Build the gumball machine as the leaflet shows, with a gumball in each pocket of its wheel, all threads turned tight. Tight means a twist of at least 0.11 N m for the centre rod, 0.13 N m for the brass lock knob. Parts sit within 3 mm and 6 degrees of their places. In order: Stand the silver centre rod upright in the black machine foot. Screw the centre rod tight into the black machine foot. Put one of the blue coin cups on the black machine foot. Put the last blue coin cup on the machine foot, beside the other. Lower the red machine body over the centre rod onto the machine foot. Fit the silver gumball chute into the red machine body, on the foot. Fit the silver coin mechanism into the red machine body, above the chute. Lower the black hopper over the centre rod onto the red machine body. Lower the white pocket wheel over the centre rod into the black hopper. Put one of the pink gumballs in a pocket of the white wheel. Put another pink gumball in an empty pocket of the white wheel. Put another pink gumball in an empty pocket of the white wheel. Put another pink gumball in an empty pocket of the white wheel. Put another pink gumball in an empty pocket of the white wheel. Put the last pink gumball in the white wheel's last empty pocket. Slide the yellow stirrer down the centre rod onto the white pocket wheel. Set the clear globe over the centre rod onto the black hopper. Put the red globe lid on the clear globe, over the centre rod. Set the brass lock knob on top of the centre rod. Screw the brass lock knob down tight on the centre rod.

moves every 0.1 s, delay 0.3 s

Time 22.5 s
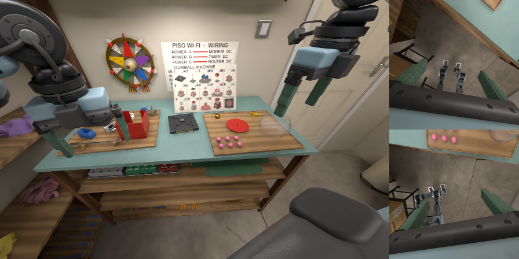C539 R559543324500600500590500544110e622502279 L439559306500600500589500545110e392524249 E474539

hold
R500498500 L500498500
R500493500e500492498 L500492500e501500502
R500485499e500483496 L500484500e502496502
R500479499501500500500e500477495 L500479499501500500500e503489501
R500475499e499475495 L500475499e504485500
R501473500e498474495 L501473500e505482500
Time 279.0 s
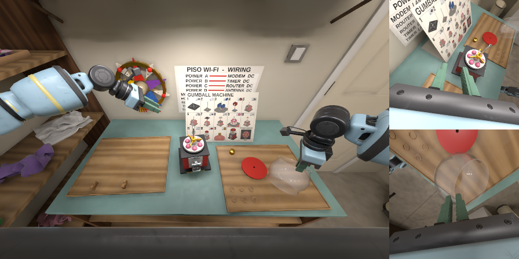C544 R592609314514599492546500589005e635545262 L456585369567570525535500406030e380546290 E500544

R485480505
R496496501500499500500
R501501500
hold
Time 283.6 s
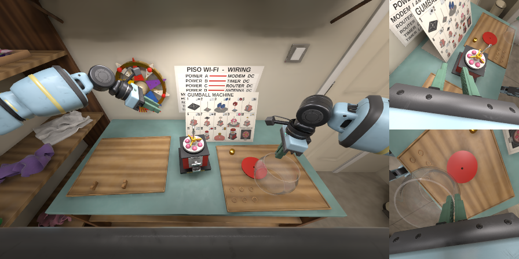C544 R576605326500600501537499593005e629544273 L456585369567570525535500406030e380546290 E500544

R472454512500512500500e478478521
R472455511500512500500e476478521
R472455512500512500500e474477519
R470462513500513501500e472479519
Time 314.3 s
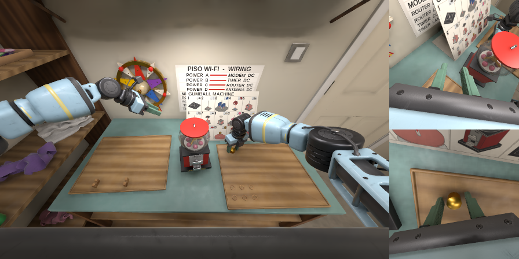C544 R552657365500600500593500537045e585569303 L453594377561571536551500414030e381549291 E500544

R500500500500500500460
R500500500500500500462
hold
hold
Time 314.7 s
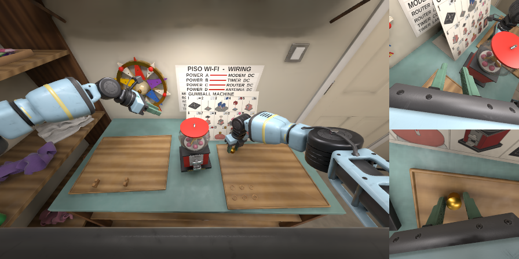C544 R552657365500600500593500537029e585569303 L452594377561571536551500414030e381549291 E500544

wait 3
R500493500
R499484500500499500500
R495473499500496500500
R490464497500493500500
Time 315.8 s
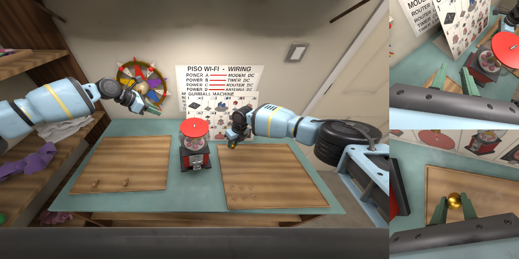C544 R547639364500600501587500549029e589560304 L452594377561571536551500414030e381549291 E500544

R478452496500485499500
R479453496500485500500
R480454496500485500500e492475503
R479454496500485500500e490474502
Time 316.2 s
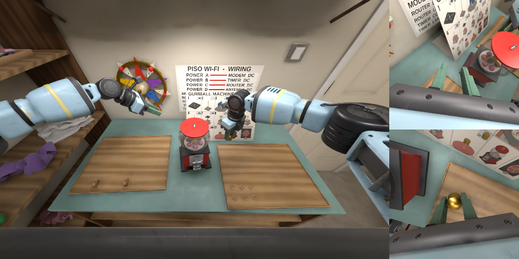C544 R538621363501600500576499565029e588550305 L453594377561571536551500414030e381549291 E500544

R479455495500485500500e487477503
R478458496500485500500e486480502
R478467496499485500500
R477476496500484499500
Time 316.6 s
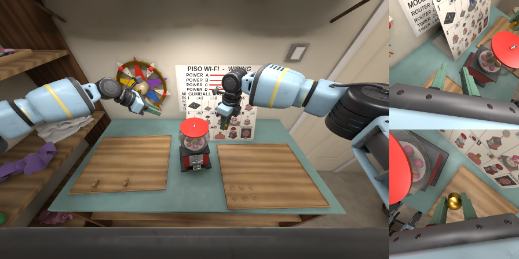C544 R528598361500600501557499582029e584539306 L452594377561571536551500414030e381549291 E500544

R475486496500483499500
R475494496500483500500
R474499495500482500500
R475500496500482500500
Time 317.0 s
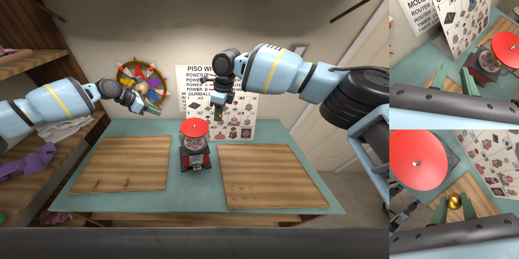C544 R519589359501600500538499592029e576534307 L452594377561571536551500414030e381548291 E500544

R474500496500482500500
R474500495500482500500e479498501
R474500495500482500500e479497501
R475500496501483500500
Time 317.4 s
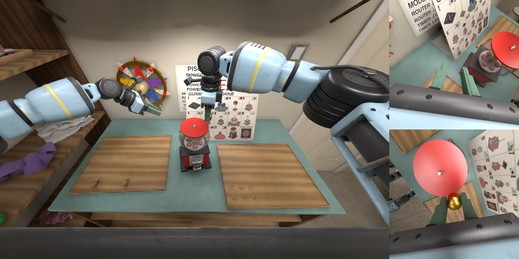C544 R508589357500600500512500599029e567535309 L452594377561571536551500414030e381549291 E500544

R482507498500488500500
R489509499500493500500
R496508499500497500500
hold
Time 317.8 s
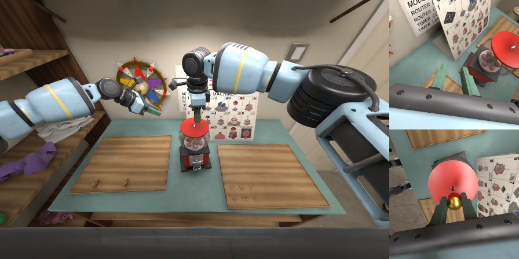C544 R498590355501600500488500599029e559535309 L453594377561571536551500414030e381548291 E500544

R500500500
hold
hold
R500502500
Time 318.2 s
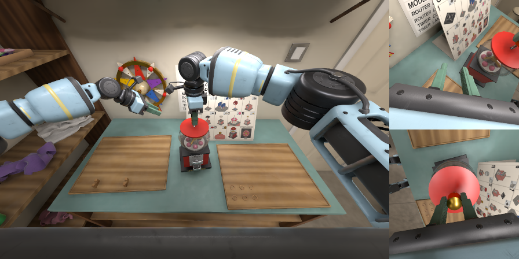C544 R496592355501600500485500599029e558536309 L452594377561571536551500414030e381548291 E500544

R500504500
R500505500
R500504500
R500504500
R500504500
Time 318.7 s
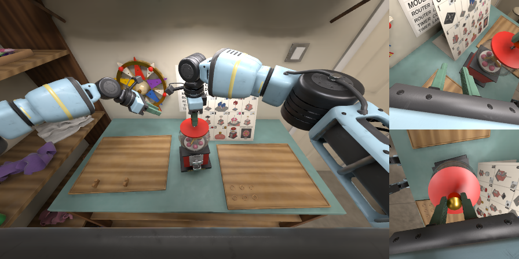C544 R496594355501600500485500599029e558537309 L452594377561571536551500414030e381548291 E500544

R500506500
R500507501
R500506501
R500504500
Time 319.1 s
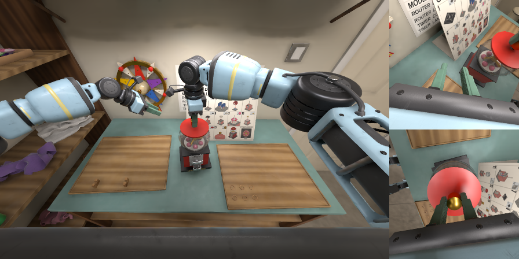C544 R496596355501600500485500599029e558538309 L452594377561571536551500414030e381548291 E500544

R501503501501500499500
hold
hold
R500503501501522500500
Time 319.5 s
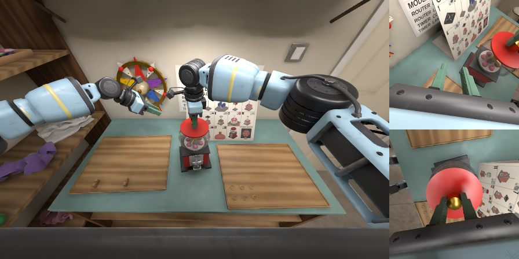C544 R496597355501600500485500599029e558539310 L452594377561571536551500414030e381548291 E500544

R500503501501544500500e500497499
R500503500501552500500
R500503500501552500500
R500503500501553500500e501498499
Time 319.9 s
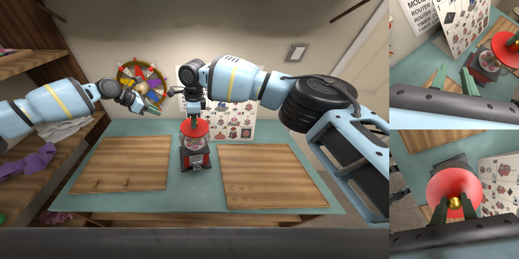C544 R496597355501600500517500599029e557539309 L452594377561571536551500414030e381549291 E500544

R500503500501553500500
R500503499501553500500
R500502499501553500500e501497500
R500502499501553501500
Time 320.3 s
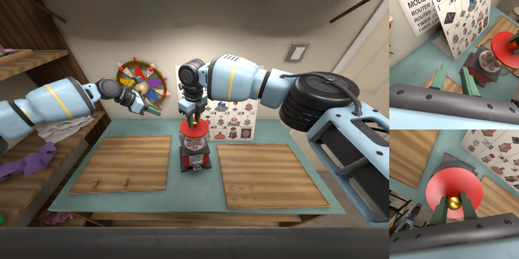C544 R496597356501600500587499549029e557538309 L452594377561571536551500414030e381549291 E500544

R499502499501553501500
R499502499501553500500e498496499
R498502498500552501500
R498502498501552501500
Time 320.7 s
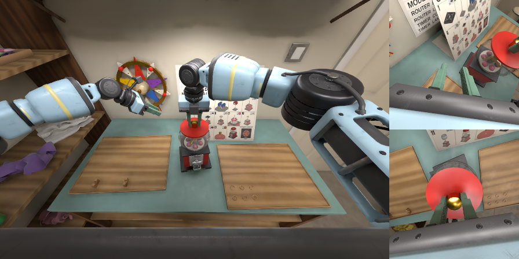C544 R497597356501600501598499482029e558537309 L452594377561571536551500414030e381548291 E500544

R498502499501553501500e499496499
R497502499501553501500
R497502499501553501500
R497502500501553501500e500496499
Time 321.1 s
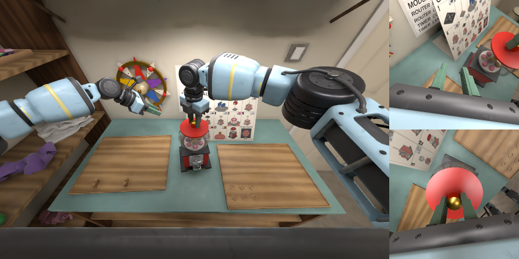C544 R497597356502600501556499417029e557535309 L452594377561571536551500414030e381549291 E500544

R497502500501549501500
R497502500501531501500
hold
R497502501501502501500
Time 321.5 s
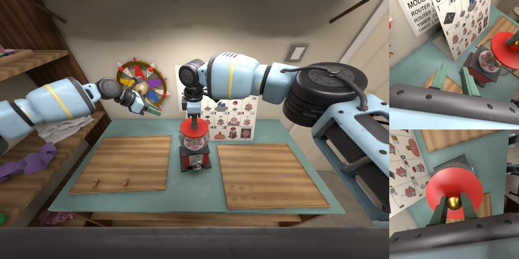C544 R497597355502600500477500403029e556533309 L452594377561571536551500414030e381549291 E500544

hold
hold
R497502501501500500510
R497502501501500500509
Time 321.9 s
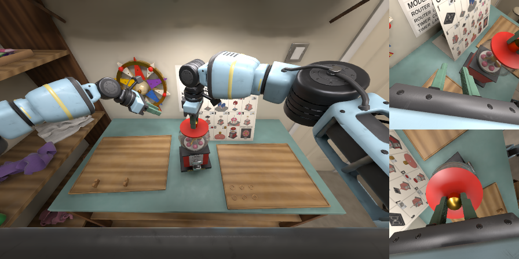C544 R497597355501600500473500404029e557533309 L452594377561571536551501414030e381549291 E500544

hold
hold
R501500500500496500500
R500500500500478500500
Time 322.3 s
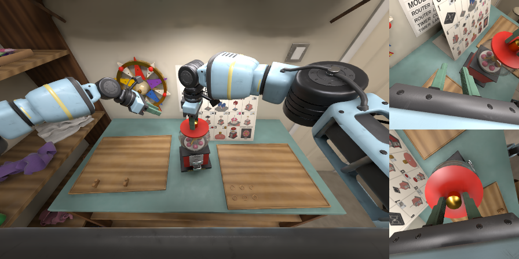C544 R496598355502600500473501404038e557533308 L453594377561571536551500414030e382548291 E500544

R499500500500460500500e501502500
R500500500499452500500
R501500500499450500500
R501502500499449499500e501503501
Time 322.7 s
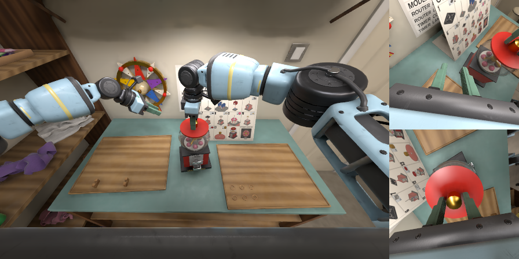C544 R496598355501600501504501400038e557534309 L452594377561571536551500414030e381549291 E500544

R499500500500449499500
R499500500500450500500
R500499500499450500500e500502500
R500501500499449499500
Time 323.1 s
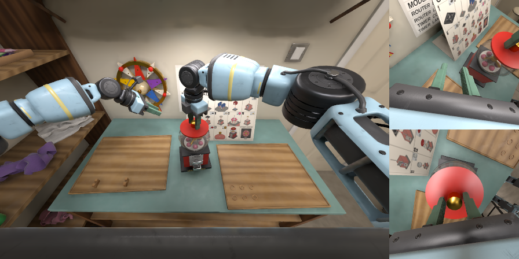C544 R496598355501600501572500431038e557535309 L453594377561571536551500414030e381549291 E500544

R500500500500449499500
R500501499499450499500e500502500
R500500500499450499500
R499500500500449500500
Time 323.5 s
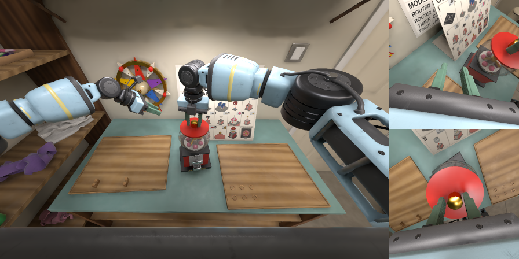C544 R496598355501600501600499509038e558537309 L452594377561571536551500414030e381549291 E500544

R500501500499449500500e501502500
R501500500499450499500
R500499500500450499500
R499501500500449500500
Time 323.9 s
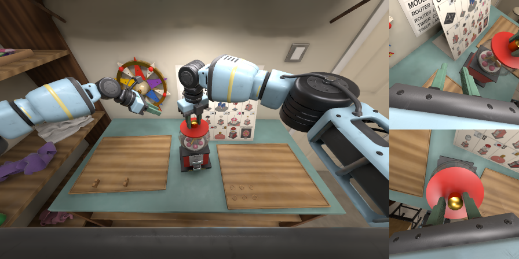C544 R496598355501600500572499569038e558538309 L452594377561571536551500414030e381549291 E500544

R500500501500449500500e500501500
R501500500499450499500
R500500500499450499500
R499502500499450499500e500501500
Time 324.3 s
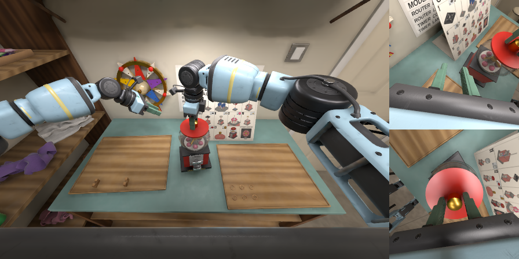C544 R496598356501600501504499600038e558539310 L452595377561571536551500414030e381549291 E500544

R500500500500449500500
R500499500500449500500
R500499500500453499500
R500500500500471499500
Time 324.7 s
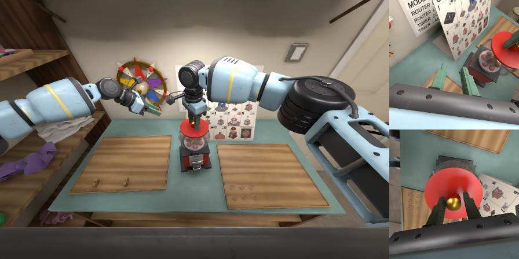C544 R496598355501600500434500575038e558540309 L453595377561571536551500414030e382549291 E500544

R500500500500490500500
hold
R500500500500500500492
Re499496500
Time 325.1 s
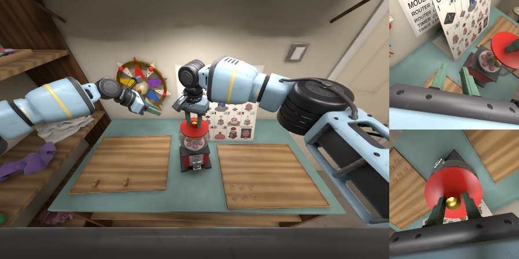C544 R496598355501600501408501538038e558541310 L452594377561571536551500414030e381549291 E500544

R499500500500501500492
hold
R499500501500503500492
R499500501500521501500
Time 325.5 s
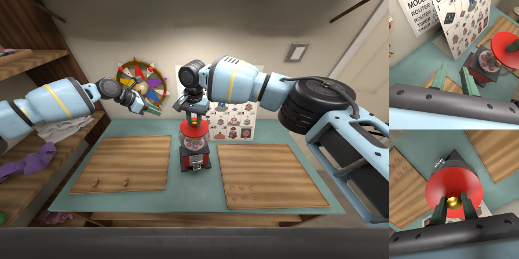C544 R496598355501600501408501539029e558540310 L452594377561571536551500414030e381549291 E500544

R499500500500541501500
R499500500501550501500e499498500
R499500501501551501500 L500500500
R499500501501551501500
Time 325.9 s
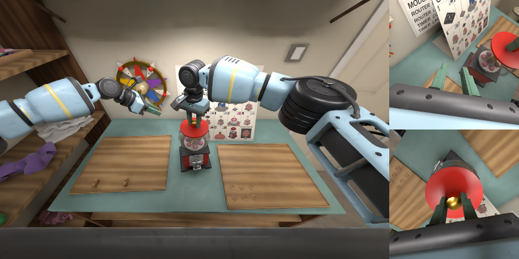C544 R496598355501600500424501565029e558540310 L452594377561571536551500414030e381548291 E500544

R499500500501551501500e500497500
R499500501501551501500
R499500501501550501500
R499500500501550501500e500497500
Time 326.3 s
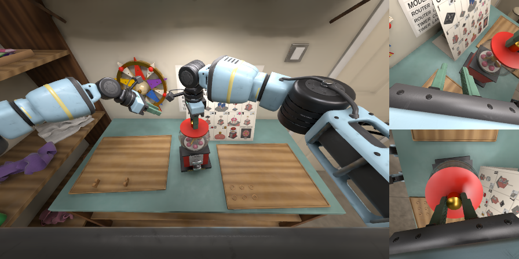C544 R496598355501600500491500600029e558539310 L453594377561571536551500414030e381549291 E500544

R499500500501551500500
R499500500501551500500
R499500500502551500500e501496500
R499500500502550500500
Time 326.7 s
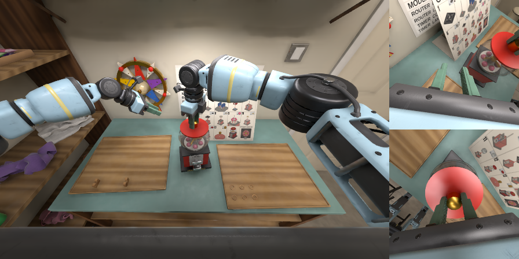C544 R496598356501600500570499571029e557539309 L453594377561571536551500414030e381549291 E500544

R499500500501550500500
R499500500501551500500e499496499
R499500500501551501500
R499500500501551501500
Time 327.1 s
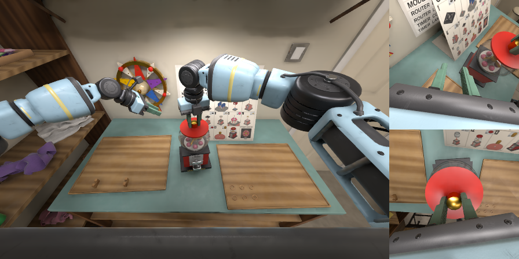C544 R496598355501600500600499503029e558538309 L453594377561571536551500414030e381548291 E500544

R499500500501551501500e499496499
R499500500501550501500
R499500500501550501500
R499500500501551501500e499496500
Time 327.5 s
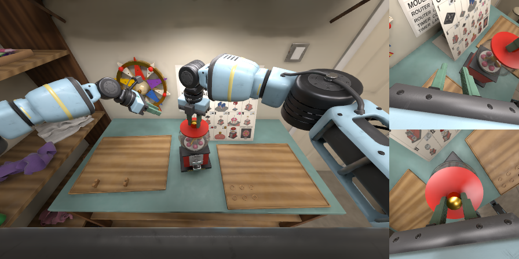C544 R496598356501600500580499440029e557536309 L452594377561571536551500414030e381549291 E500544

R498500500501551501500
R498500500501551501500
R499500500501547501500e500495500
R499500500501529501500
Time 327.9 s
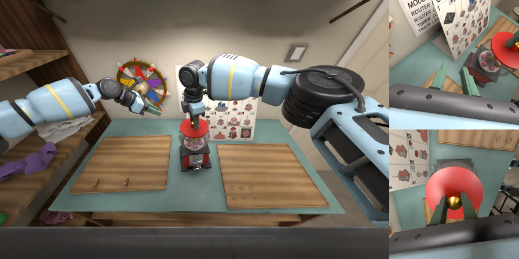C544 R496598356502600500506500400029e557535309 L453595377561571536551500414030e381549291 E500544

R499500500501510500500
hold
hold
R499500501501500500510
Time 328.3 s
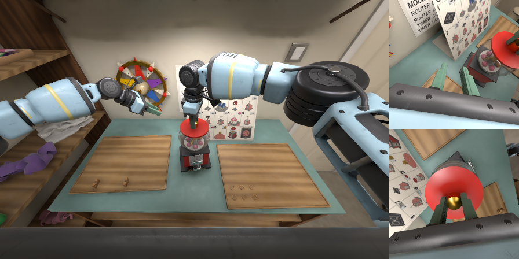C544 R496598355501600500471500404029e557533309 L453594377561571536551500414030e381549291 E500544

R499500501501500500509
hold
R500500500
R501500500500496500500
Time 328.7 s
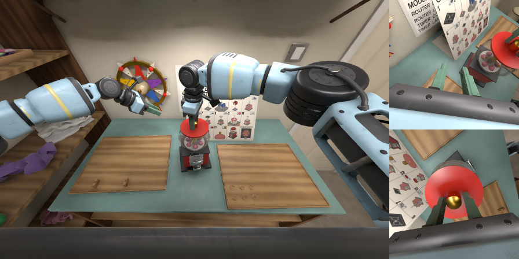C544 R496598355501600501471501404038e557533309 L453594377561571536551500414030e382548291 E500544

R500500500500478500500
R500500500499460500500
R500500500499451499500e500503501
R501500500500449499500
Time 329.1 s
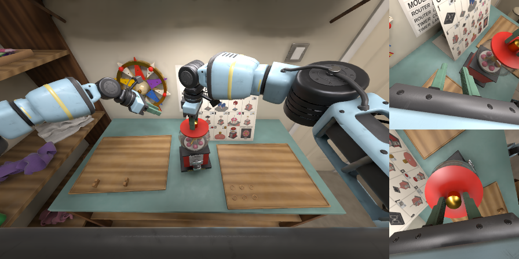C544 R496598355501600501493501400038e557534309 L453594377561571536551500414030e381549291 E500544

R500500500500449500500
R500499500499449500500e500502500
R500500500499449499500
R499500500500449499500
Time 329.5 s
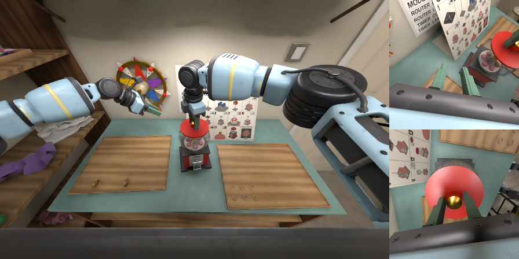C544 R496597355501600501564500423038e558535309 L453594377561571536551500414030e381548291 E500544

R500501500500450499500e500503500
R500500500499450499500
R500500500499449500500
R500502500499449500500e501502501
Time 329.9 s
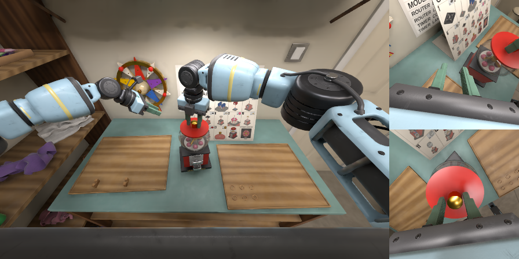C544 R496598355501600501598499479038e558537309 L453594377561571536551500414030e381549291 E500544

R500500500500449499500
R500499500500449499500
R500499500499450500500
R500500500499450499500e500500499
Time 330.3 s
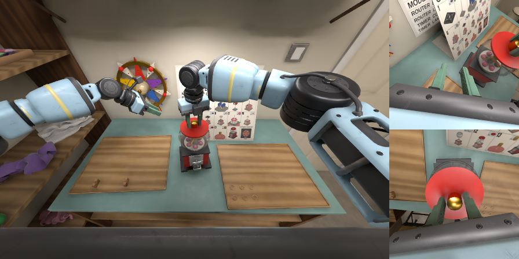C544 R496598355501600501585499553038e558538309 L453594377561571536551500414030e381549291 E500544

R500500500500449499500
R500500500500449500500
R500500500499449500500e500502500
R500500500499449499500
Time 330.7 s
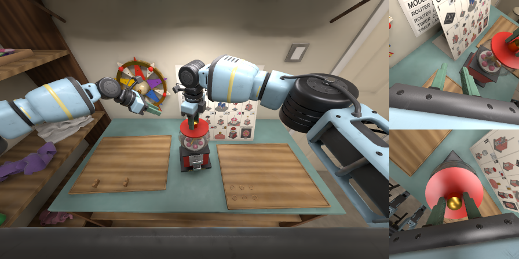C544 R496598355501600501514499599038e558539309 L453594377561571536551500414030e381548291 E500544

R500500500500449499500
R500501500500449499500e501501500
R500500501500450500500
R500499500499453500500
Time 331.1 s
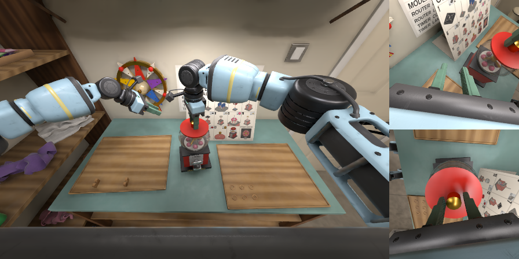C544 R496598355501600501441500581038e558540310 L453595377561571536551500414030e382549291 E500544

R500500500499471499500
R500500500500490500500
hold
R500500500500500500492
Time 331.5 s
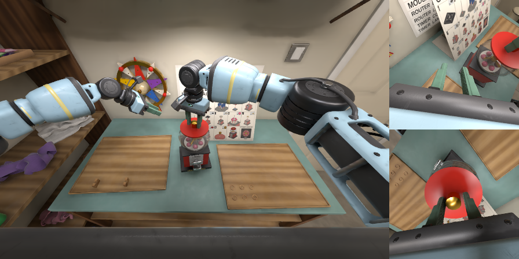C544 R496598356501600500408501540038e558541310 L453594377561571536551500414030e381549291 E500544

hold
hold
R499500500501500500492
hold
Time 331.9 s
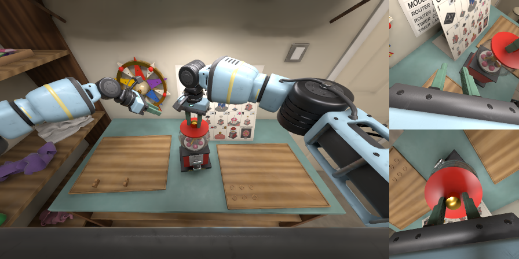C544 R496598356501600500408501539030e558541310 L453594377561571536551500414030e381549291 E500544

R499500501500500500492
R499500500500504500500
R499500500500521501500e500496500
R499500501500540501500
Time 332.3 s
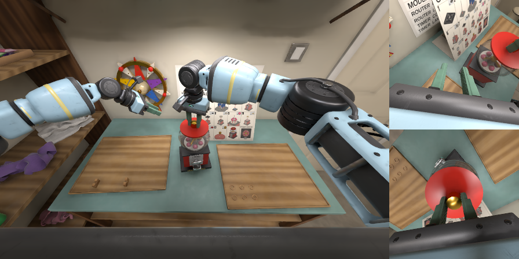C544 R496598355501600500408501539029e558541310 L453594377561571536551500414030e381549291 E500544

R499500500501549501500
R499500500501551501500
R499500501501551501500e499497500
R499500501501551501500
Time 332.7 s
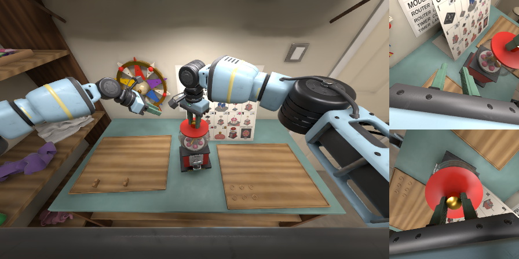C544 R496598355501600500438501578029e558540310 L453594377561571536551500414030e381549291 E500544

R499500500501551501500
R499500500501550501500e500496500
R499500501501550501500
R499500501501551500500
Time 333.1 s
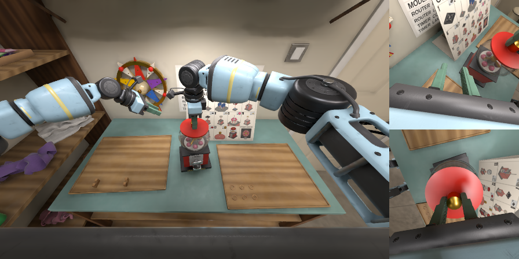C544 R496598355501600500510500599029e558540310 L453594377561571536551500414030e381549291 E500544

R499500500502551500500
R499500500502551500500e501495500
R499500500501551500500
R499500500501551500500
